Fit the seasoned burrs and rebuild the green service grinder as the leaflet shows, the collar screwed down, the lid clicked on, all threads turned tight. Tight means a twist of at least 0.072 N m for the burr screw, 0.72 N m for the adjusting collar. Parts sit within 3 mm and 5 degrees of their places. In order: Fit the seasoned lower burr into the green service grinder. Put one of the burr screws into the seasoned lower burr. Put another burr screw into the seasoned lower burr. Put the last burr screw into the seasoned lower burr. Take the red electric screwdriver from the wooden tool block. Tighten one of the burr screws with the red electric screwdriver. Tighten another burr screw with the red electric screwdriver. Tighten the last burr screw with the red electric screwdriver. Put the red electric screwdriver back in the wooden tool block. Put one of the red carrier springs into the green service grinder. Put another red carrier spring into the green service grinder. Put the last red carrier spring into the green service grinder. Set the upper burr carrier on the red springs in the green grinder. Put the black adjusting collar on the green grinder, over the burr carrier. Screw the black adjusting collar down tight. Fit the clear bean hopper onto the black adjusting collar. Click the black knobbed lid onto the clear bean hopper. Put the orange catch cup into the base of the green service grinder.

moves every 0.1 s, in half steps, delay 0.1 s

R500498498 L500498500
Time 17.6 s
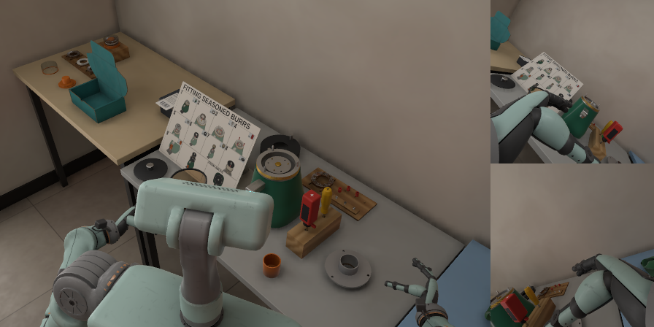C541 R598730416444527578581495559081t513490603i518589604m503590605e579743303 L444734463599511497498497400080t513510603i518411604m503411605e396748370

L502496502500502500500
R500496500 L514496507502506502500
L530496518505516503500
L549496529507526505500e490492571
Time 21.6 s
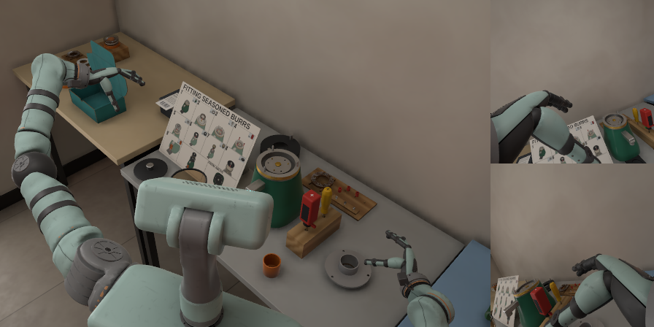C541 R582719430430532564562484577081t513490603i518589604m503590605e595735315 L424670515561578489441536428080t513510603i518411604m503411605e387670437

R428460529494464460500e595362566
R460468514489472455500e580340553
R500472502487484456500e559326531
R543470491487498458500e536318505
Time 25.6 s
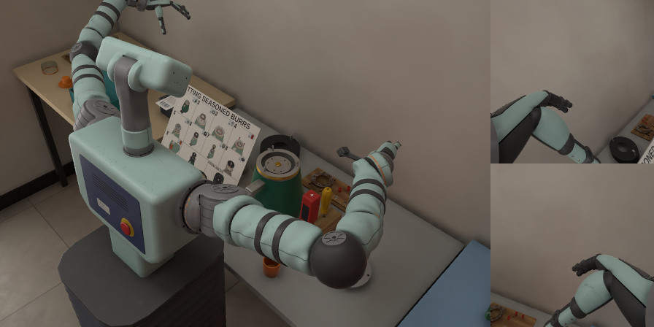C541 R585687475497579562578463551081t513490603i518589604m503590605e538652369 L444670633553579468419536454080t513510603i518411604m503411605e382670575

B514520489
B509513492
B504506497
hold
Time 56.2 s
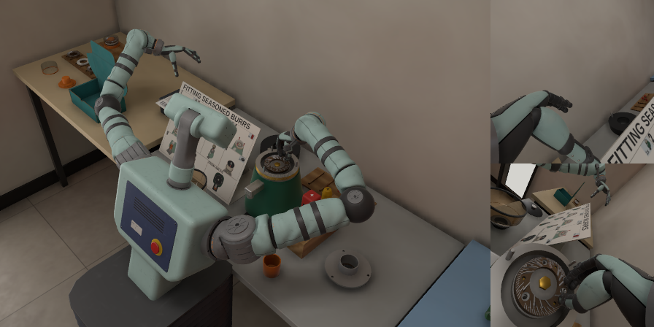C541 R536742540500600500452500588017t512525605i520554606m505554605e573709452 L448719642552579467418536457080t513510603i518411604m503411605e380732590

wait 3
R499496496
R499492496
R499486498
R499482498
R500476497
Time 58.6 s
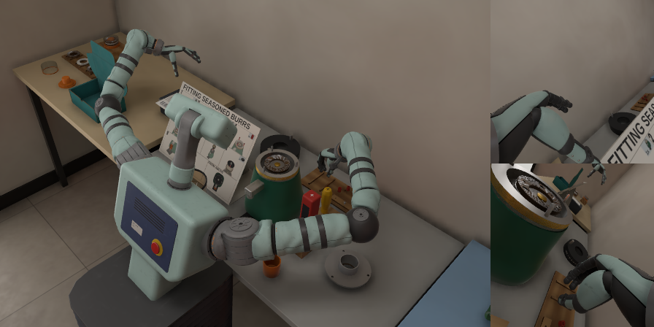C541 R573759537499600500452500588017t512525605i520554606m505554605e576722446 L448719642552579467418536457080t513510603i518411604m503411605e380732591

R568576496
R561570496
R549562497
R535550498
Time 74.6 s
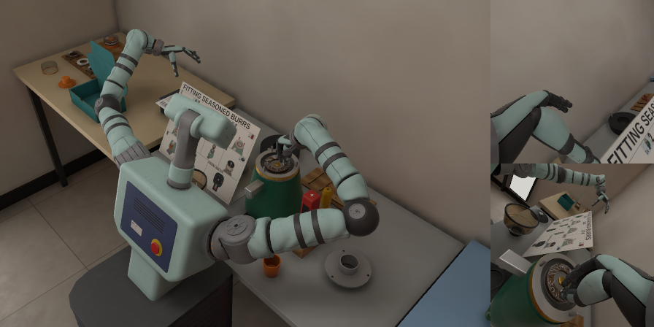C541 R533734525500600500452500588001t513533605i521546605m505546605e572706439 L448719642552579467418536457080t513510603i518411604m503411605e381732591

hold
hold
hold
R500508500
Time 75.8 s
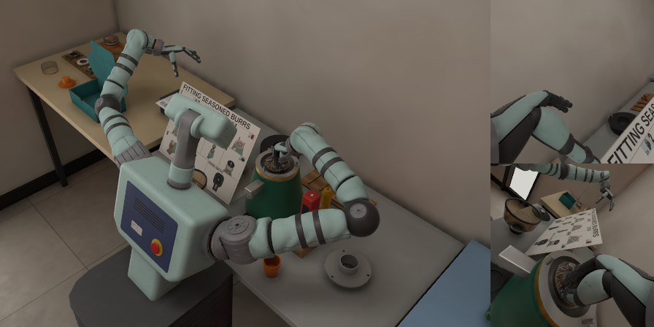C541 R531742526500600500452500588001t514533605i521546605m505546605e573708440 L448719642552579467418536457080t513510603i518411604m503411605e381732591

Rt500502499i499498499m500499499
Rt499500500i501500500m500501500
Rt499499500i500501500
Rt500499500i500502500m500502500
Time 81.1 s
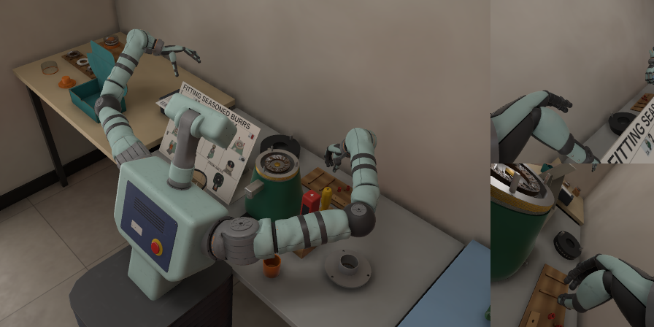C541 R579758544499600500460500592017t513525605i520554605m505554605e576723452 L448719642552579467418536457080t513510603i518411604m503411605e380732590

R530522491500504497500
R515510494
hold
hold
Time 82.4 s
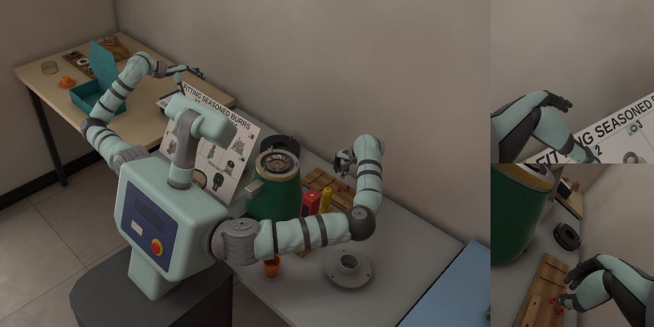C541 R585763543500600500462500592017t513525605i520554605m505554605e576726452 L452724611560579485434537434080t513510603i518411604m503411605e364751578

L428496418498482501500
L420492427498484501500
L420488439498486501500
L426488449498488501500
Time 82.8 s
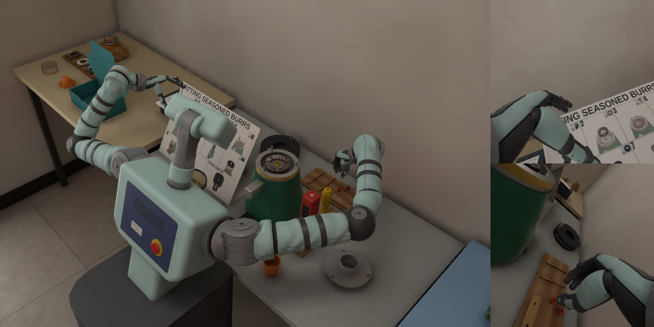C541 R585763543500600500462500592017t513525605i520554605m505554605e576726452 L435723596562578493445537425080t513510603i518411604m503411605e355757565

L439490465498490501500
L454490476498490501500
L475492486
hold
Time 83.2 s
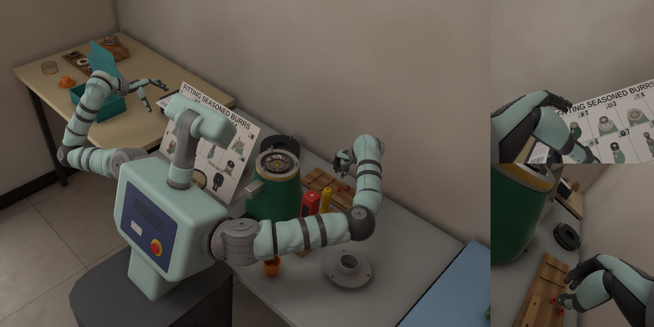C541 R585763543500600500462500592017t513525605i520554605m505554605e576726452 L426722590562578498450537421080t513510603i518411604m503411605e351759558

hold
hold
R490476490506508508500
R480454482510518515500e501482463
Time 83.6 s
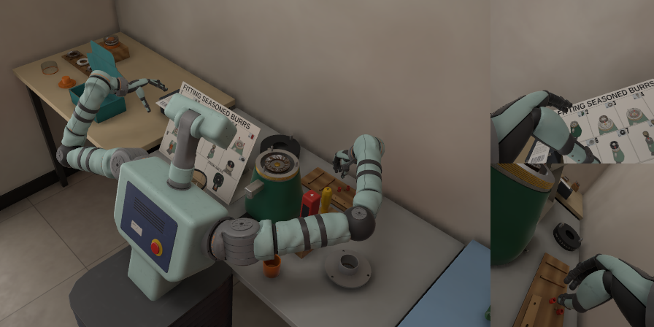C541 R584762543500600501463499593017t513525605i520554605m505554605e576726452 L426722590562579497450536421080t513510603i518411604m503411605e351759558

R471440476513524518500e500472454
R466432472513524518500
R465432471514524520500
R466434472514524520500
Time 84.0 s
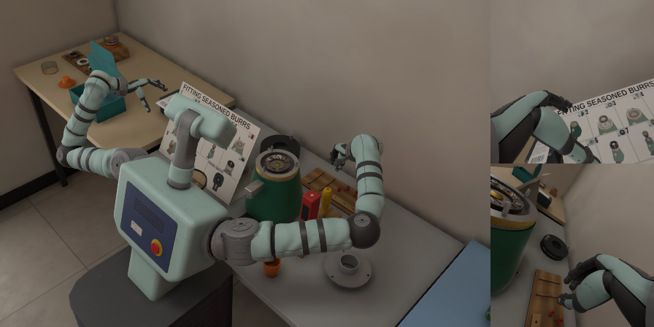C541 R578749538488599511481486597017t513525605i520554605m505554605e576721442 L425722590562579497450537422080t513510603i518411604m503411605e351759558

R466438472514524520500
R466440472514524520500
R467444474514524520500
R471448476513524518500
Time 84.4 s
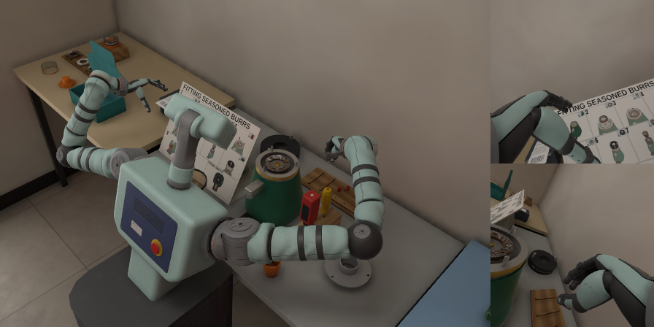C541 R569734532476593527505474596017t513525605i520554605m505554605e573715427 L426722590562579497450536422080t513510603i518411604m503411605e351759558

R475452478513524518500
R476458480514524520500
R480464482514524520500
R484468484514524520500
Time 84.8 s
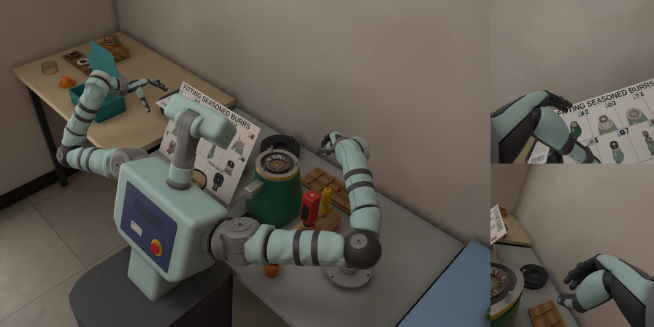C541 R564726529470587539524467591017t513525605i520554605m505554605e571712420 L426722590562579497450536422080t513510603i518411604m503411605e351759558

R488476486513524518500
R490486490511522516500
R494492495508514511500
hold
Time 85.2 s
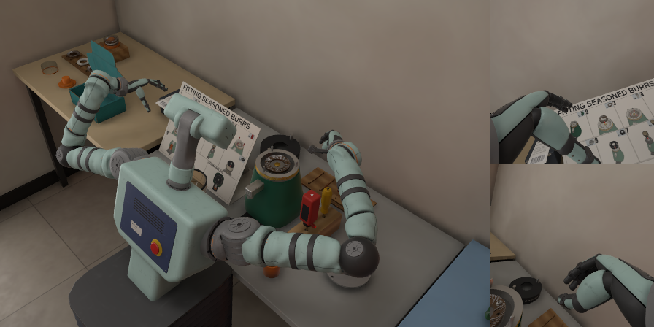C541 R562722527467578553544464582017t513525605i520554605m505554605e567711412 L426722590562579497450537422080t513510603i518411604m503411605e351759558

hold
hold
B500496500
B499486499
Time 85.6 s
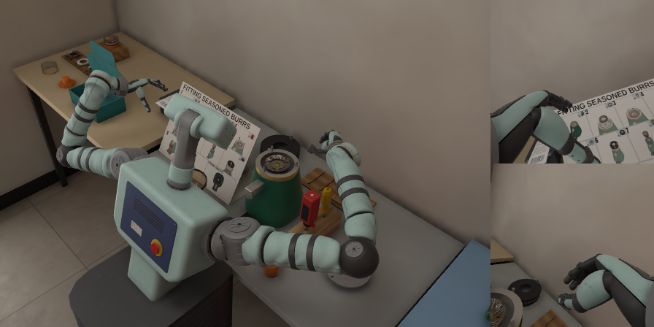C541 R562722527467578553545464582017t513525605i520554605m505554605e568711412 L426722590562578497450536421080t513510603i518411604m503411605e351759558

B499472499
R508498487 B498459499
B498449498
B497443498
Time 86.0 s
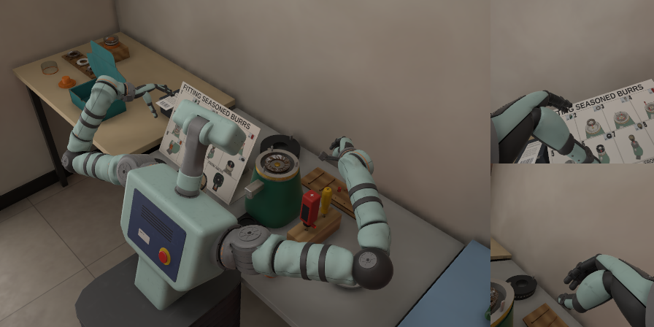C541 R571722517467578553545464582017t513525605i520554605m505554605e574711403 L435722580562578497450536422080t513510603i518411604m503411605e358758550

B497442498
B498446498
B498453498
B498464499
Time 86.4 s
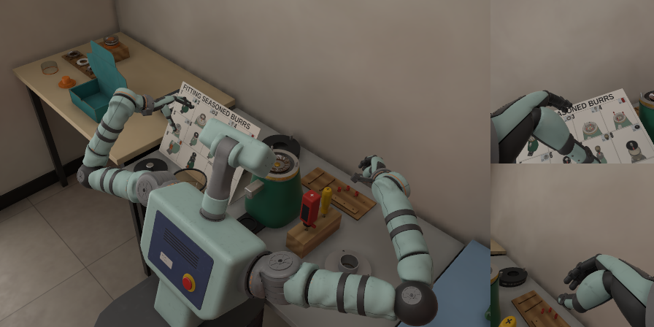C541 R591722495467578553545464581017t513525605i520554605m505554605e594711381 L455721559562579497449537422080t513510603i518411604m503411605e379759529

B499478499
hold
hold
hold
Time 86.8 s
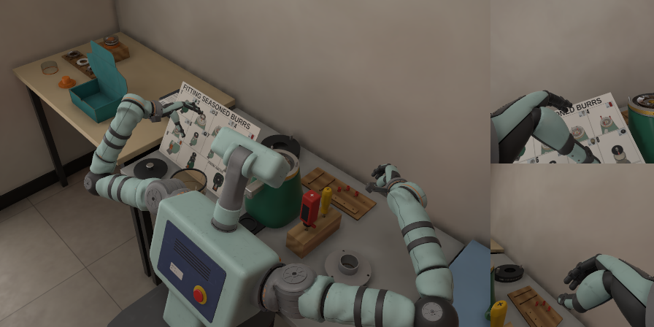C541 R594722490468578553546464581017t513525605i520554605m505554605e598711376 L459721555562579497449537422080t513510603i518411604m503411605e383759524

hold
hold
hold
hold
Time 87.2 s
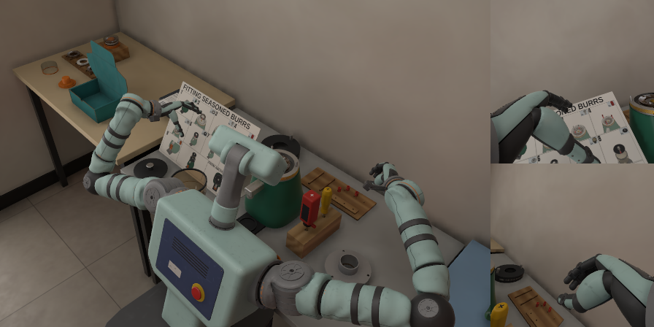C541 R594722491468578553546464581017t513525605i520554605m505554605e598711376 L458721556562579496449537422080t513510603i518411604m503411605e383759525

hold
hold
hold
R500500497 L500500497
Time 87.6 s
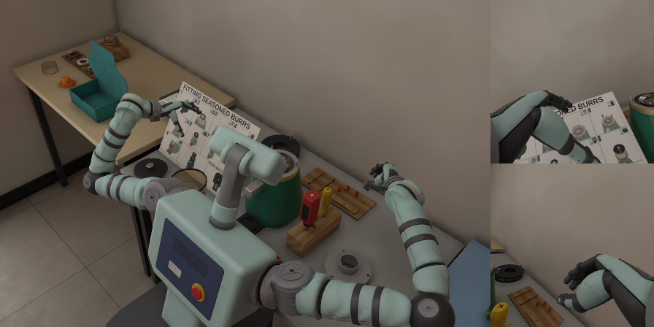C541 R594722491468578553546464581017t513525605i520554605m505554605e598711376 L458722556562579496449536422080t513510603i518411604m503411605e383759525

R503516500e510528507 L502512499e481494477
R504536502498500501500e519560513 L502532503498500501500e471494459
R504550502e521576512 L505546504e477506458
R503552500e519574509 L504550502e482516458
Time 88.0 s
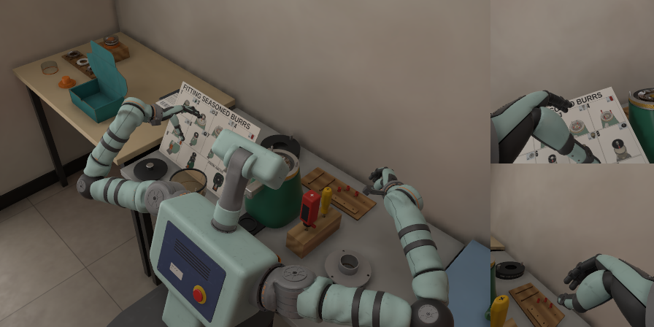C541 R594728492467579552546465582017t513525605i520554605m505554605e599717377 L459727557561579496449535422080t513510603i518411604m503411605e379758520

R499542498e515562507 L499542498500500500500e491520467
R498526497e509546506 L496528495e498516480
R495530496e510554507 L495532494e500520476
R495530496e514564509 L496532495e500520470
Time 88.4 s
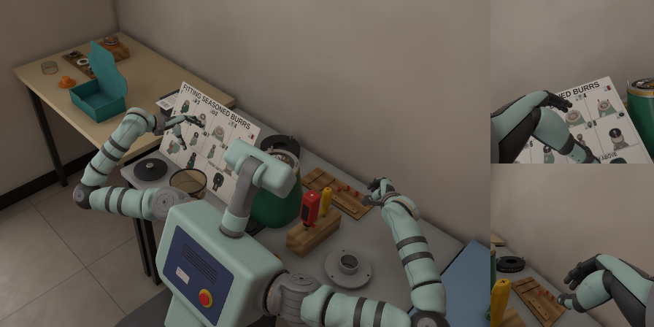C541 R595739492468579553546465581017t513525605i520554605m505554605e603733379 L459738556561579496449535422080t513510603i518411604m503411605e377764510

R496514495e515560511 L496518495502500499500e502512472
R494494492502500499500e510534507 L495500494e498494474
Re504510502 L492492493500500497500e498492487
Le499496498
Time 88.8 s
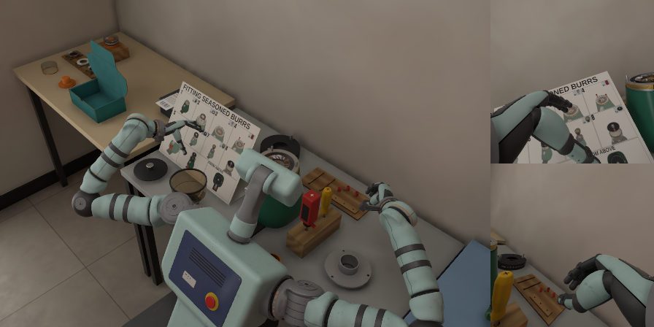C541 R594740491468578553546464581017t513525605i520554605m505554605e604741380 L458740556561579497449536422080t513510603i518411604m503411605e377764505

hold
hold
L503500500
R499498498t500496501i500506502m500497498
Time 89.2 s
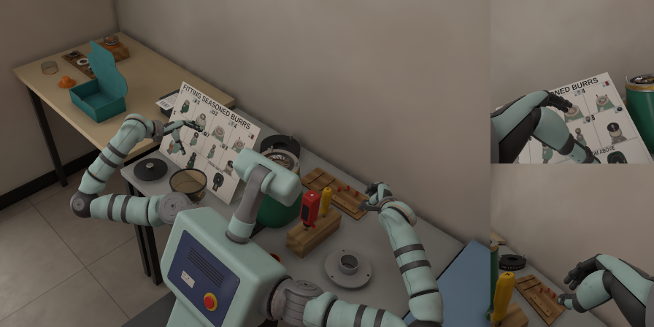C541 R594740491468579553546464581017t513525605i520554605m505554605e604741380 L458740556562579496449536422080t513510603i518411604m503411605e377764505

Rt499485502i498518503m499487487
Rt499473500i495528500m499482471
Rt500471498i496527497m500488465
Rt500479496i495517496m501495475
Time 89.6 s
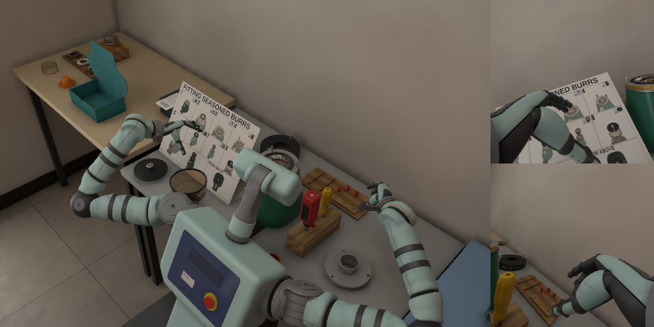C541 R594740491468579553546464581045t512501606i516581606m504536576e605741380 L458740556562579496449536422080t513510603i518411604m503411605e377764505

hold
Rm501500496
Rm500501497
Rm500501497
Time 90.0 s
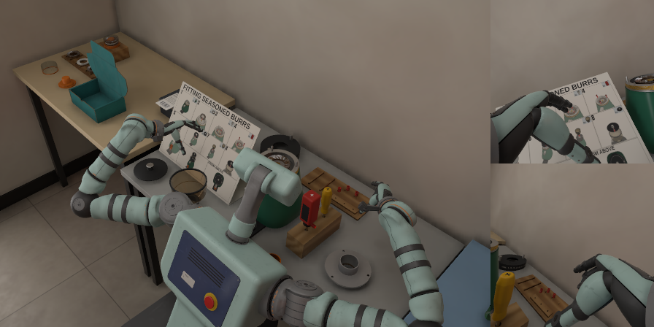C541 R594740491468579553546464581059t512491603i513589604m505536565e605741380 L458740556562579496449536422080t513510603i518411604m503411605e377764505

Re497492500
hold
Re495488496
Re493484498
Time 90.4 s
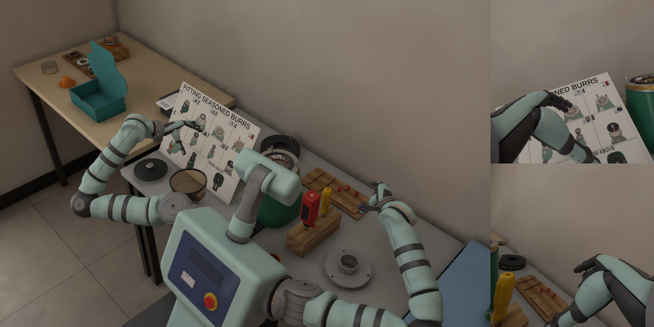C541 R594740491468579553546464581060t512490603i513589604m505536562e604740379 L458740556562579496449536422080t513510603i518411604m503411605e377764505

hold
hold
hold
R504508519494486499500t501507501i500497501
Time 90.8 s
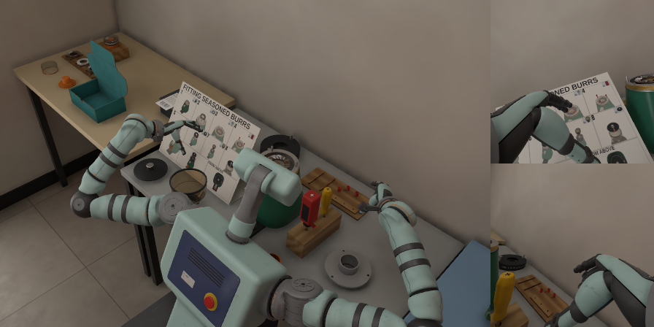C541 R594740491468579553546464581060t512490603i513589604m505536562e603737378 L458740556562579496449536422080t513510603i518411604m503411605e377764505

R508520541489472498500t501512498i500492500
R503536562487468499500t500515491i499489495e544530587
R493548572489468498500t500513488i500488490
R481554576489470498500t500510490i500489488
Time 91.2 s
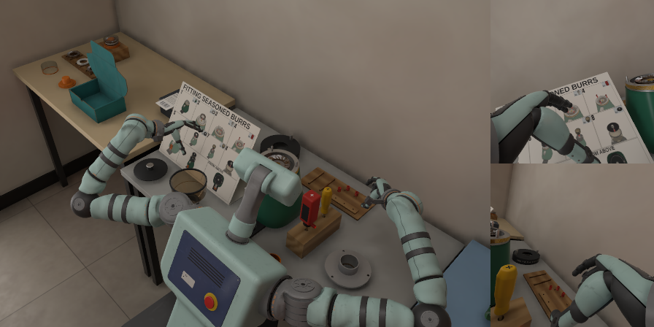C541 R594747501459582539528471591040t513504598i513577602m505536562e610742391 L458740556562579496449536422080t513510603i518411604m503411605e377764505

R474556576489472498500t501511494i501490491
R466554575490472497500t501510498i501490496
R460554574490474497500t501510499i501491499
R453554572490476500500t501509500i501489500
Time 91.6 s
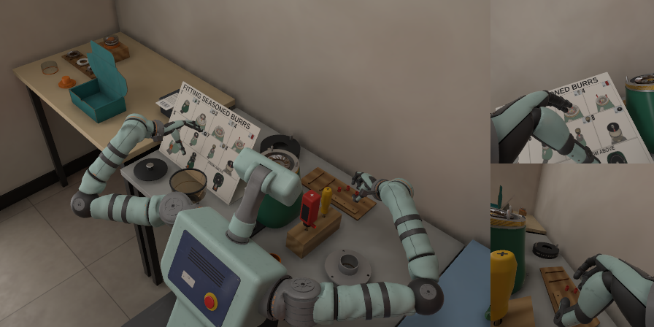C541 R587761520453586520504480598018t514518591i514562592m505536562e615752419 L458740556562579496449536422080t513510603i518411604m503411605e377764505

R448552571490476500500t500499499i500499499m500500499
R444548569492476499500t499494500i500499500m500500501
R441546565493478498500t500499500i500497500m500500501
R437546563493478498500
